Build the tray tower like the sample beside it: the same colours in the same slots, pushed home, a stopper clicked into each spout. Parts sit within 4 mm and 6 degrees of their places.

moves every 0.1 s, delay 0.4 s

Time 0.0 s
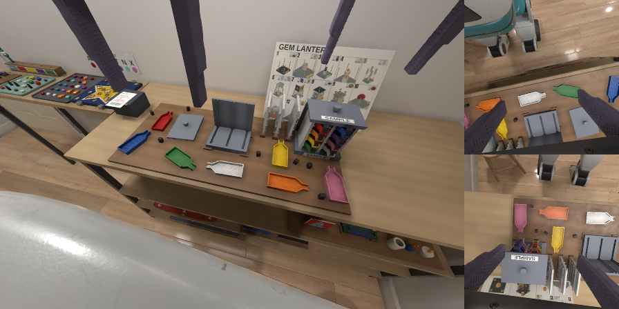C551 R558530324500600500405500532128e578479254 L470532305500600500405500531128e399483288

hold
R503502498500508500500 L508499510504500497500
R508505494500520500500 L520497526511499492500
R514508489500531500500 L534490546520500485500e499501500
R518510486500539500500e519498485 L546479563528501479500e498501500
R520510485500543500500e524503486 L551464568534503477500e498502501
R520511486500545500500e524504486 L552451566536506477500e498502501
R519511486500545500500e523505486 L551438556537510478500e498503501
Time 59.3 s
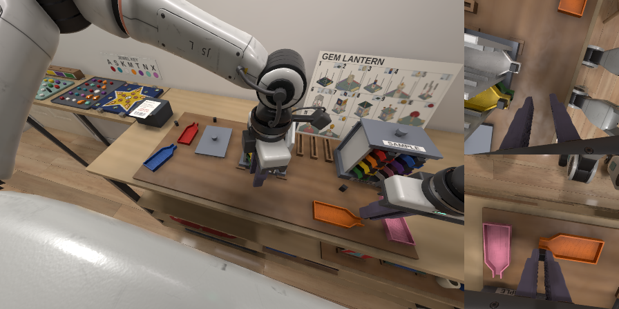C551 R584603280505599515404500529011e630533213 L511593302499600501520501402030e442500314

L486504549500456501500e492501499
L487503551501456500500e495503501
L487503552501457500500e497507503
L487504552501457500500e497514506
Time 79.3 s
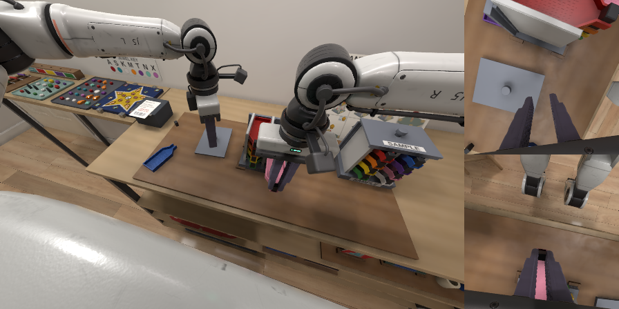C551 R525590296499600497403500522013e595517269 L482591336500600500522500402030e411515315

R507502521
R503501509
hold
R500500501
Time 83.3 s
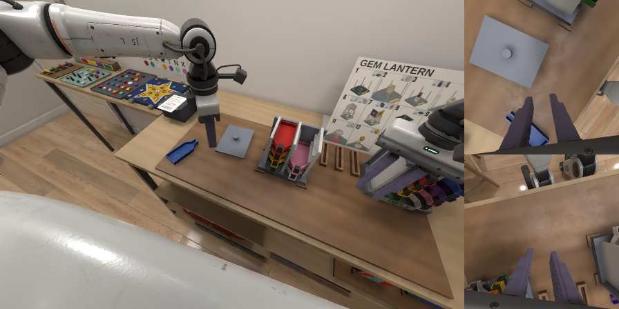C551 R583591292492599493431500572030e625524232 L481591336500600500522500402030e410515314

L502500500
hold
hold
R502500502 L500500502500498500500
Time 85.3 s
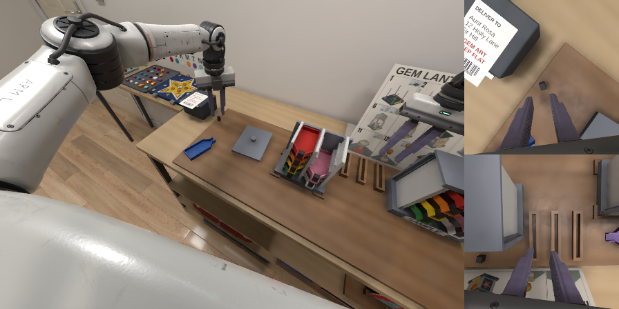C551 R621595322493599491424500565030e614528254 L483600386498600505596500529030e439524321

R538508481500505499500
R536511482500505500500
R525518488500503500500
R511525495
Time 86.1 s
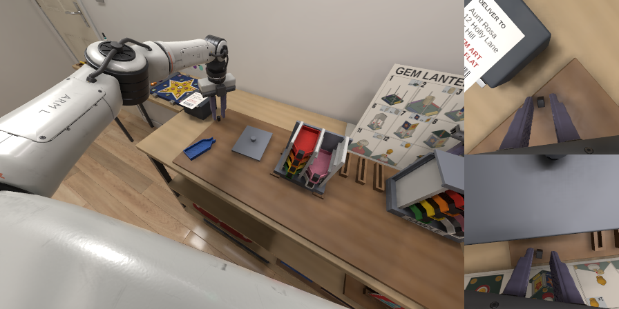C551 R650604309492599493431500572030e618533249 L483608390497600506591500541030e448532322

R500499500500500500470 L500501499
L500502498500499500500
L499501498
hold
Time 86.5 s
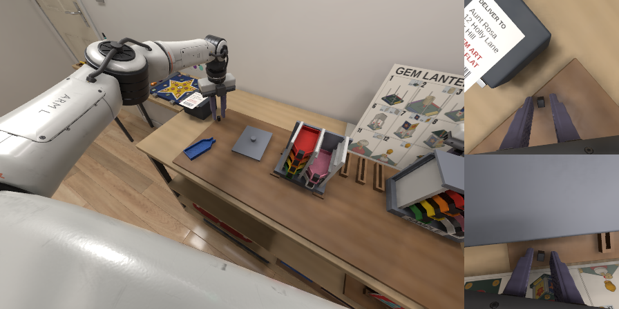C551 R651608309492599493431500572030e617536250 L483608390497600506591500541030e448532322

hold
hold
hold
R498499500
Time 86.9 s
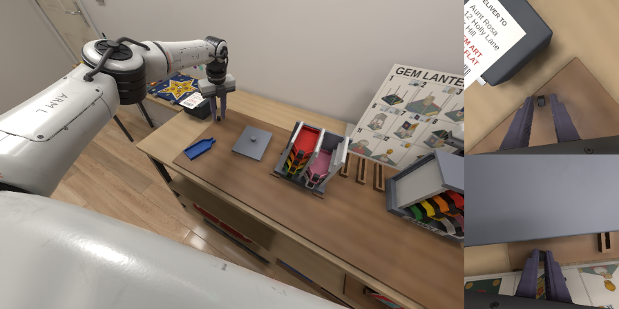C551 R651608309492599493431500572011e617536250 L483609390497600506591500542030e447531322

R492490503
R484481507500498500500e502486496 Le501500500
R467484514500496500500
R452493520500494500500
R445498524500493500500
R444498524500494501500
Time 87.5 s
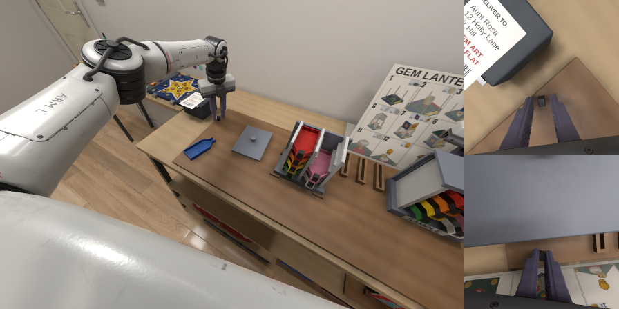C551 R648605310492599493430500572011e618535249 L483609390497600506591500542030e447531322

R444497524500494501500
R444498523500493500500
R444498523500493500500
R444498524500494501500
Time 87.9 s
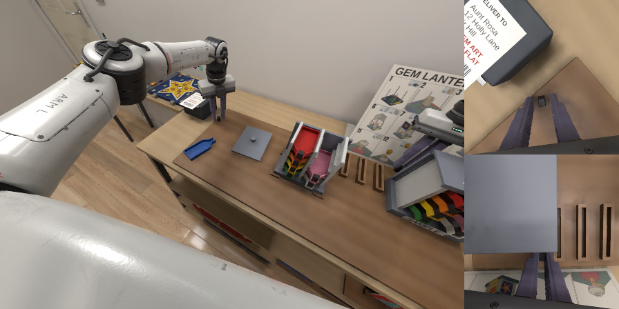C551 R628602319494599492424501565011e617531250 L483609390497600506591500542030e447532322

R445498524500494501500
R448499522501494500500
R459505517501495500500
R474510511500497500500
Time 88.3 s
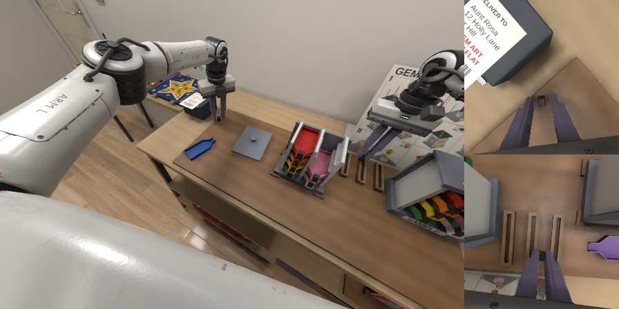C551 R603601329495599491418501557011e610531259 L483609390497600506591500542030e447532322

R488508506
R497502502
hold
hold
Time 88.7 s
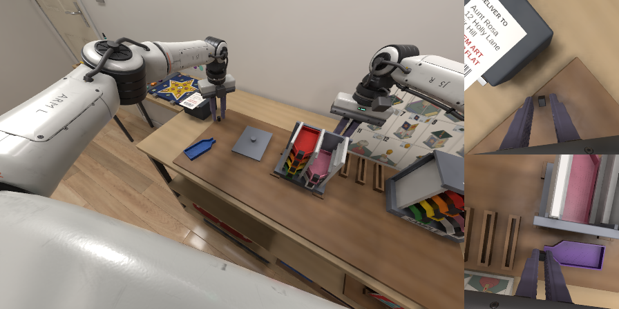C551 R583602338495599491414500551011e599531269 L483609390497600506591500542030e447532322

hold
R499501499e501495498 L500500500500500500470
R499502499e501496498
R500502499
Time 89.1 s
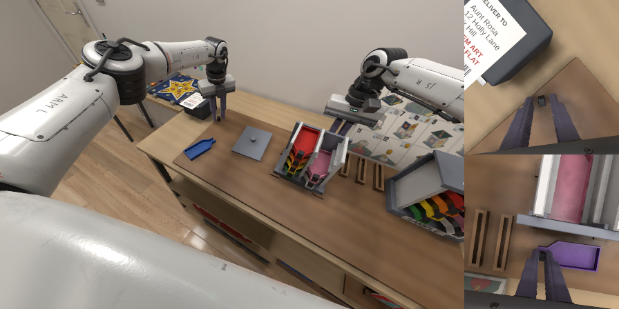C551 R581604339495599491414500550011e596532271 L483609390497600506591500542030e447532322

R500503499
R500505500
R500507500
R500515500501499500500
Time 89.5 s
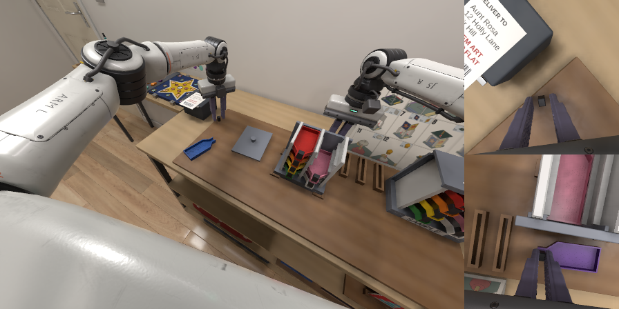C551 R581604339495599491414500550011e596531271 L483609390497600506591500542019e447532322

R500521500 L500498499
R500515500 L499489494500499500500
R500512500 L498482488500497500500
R500498500 L497485475500493500500
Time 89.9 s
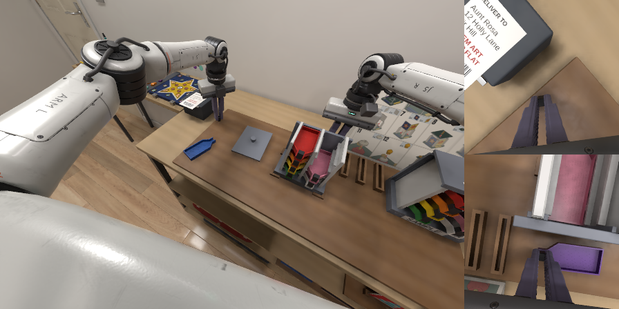C551 R581607338495599491413500550011e596532271 L483609390497600506591500542011e447532322

R500481499499501500500 L496493462499490500500
R500462497500505500500 L494495454499488499500
R500450494500511500500 L493494448499487499500e465479491
R502446492500515500500 L494498451499488500500
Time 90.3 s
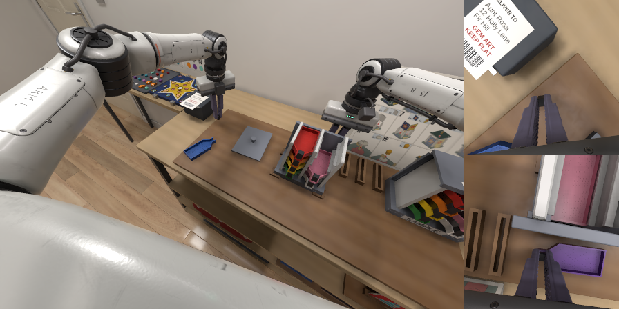C551 R581608339495600492413500550011e597534271 L483604386497600507589500545011e442527322

R502444491500516501500 L496506464498491501500
R500445488500517501500 L497509480498495500500
R495449483499519500500 L499506492499498500500
R489460474499520500500 L500501498
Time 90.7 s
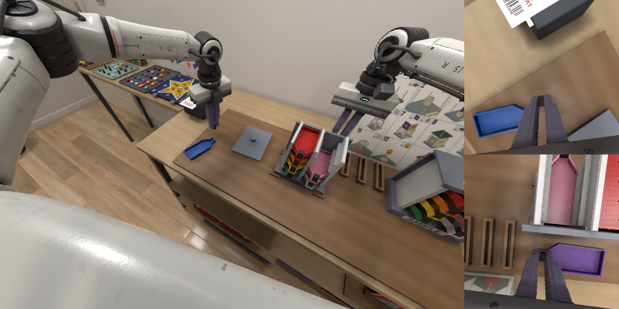C551 R581591337495600492419500559011e598526269 L480601365496600507580499560011e424518319

R480478461500519500500e523485472
R474492452500518501500e526490468
R471498448499518501500
R470500448499519501500 L500500500
